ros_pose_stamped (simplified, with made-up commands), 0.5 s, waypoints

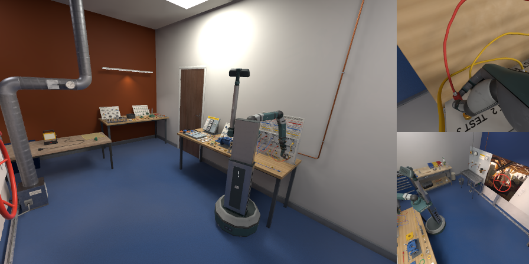R 429 -425 869, 24 -79 -57, 11 60 -79, 3, tips 15 34 124, 16 60 125, 7 45 62. Base. Camera -1796 -439 1711, 82 50 -28, 53 -85 5
pose: {position: {x: 0.4287, y: -0.4255, z: 0.8685}, orientation: {x: -0.003, y: 0.885, z: -0.446, w: 0.134}}
gripper: {position: 0.0035}
thumb: {thumb_x: 0.0150, thumb_y: 0.0341, thumb_z: 0.1242}
index: {index_x: 0.0157, index_y: 0.0598, index_z: 0.1255}
middle: {middle_x: 0.0067, middle_y: 0.0453, middle_z: 0.0620}
base: {forward: 0.0000, left: 0.0000, turn_left: 0.000}

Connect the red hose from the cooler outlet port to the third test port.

pose: {position: {x: 0.4389, y: -0.4267, z: 0.8701}, orientation: {x: -0.009, y: 0.886, z: -0.444, w: 0.133}}
gripper: {position: 0.0000}
thumb: {thumb_x: 0.0161, thumb_y: 0.0437, thumb_z: 0.1212}
index: {index_x: 0.0173, index_y: 0.0505, index_z: 0.1225}
middle: {middle_x: 0.0066, middle_y: 0.0454, middle_z: 0.0624}
base: {forward: 0.0001, left: 0.0000, turn_left: 0.000}
